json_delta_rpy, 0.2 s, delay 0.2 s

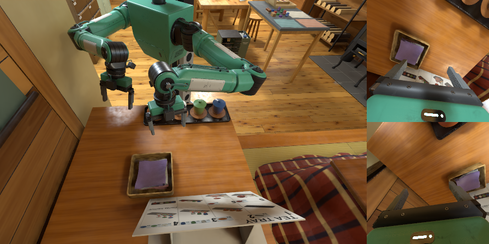R 560 236 229, 28 2 -96, -39 92 -10, 110. L 521 500 239, 3 7 -100, -86 50 1, 109. Base. Camera 788 784 725, -51 -40 -76, -64 76 2

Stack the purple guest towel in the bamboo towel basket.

{"done": true}
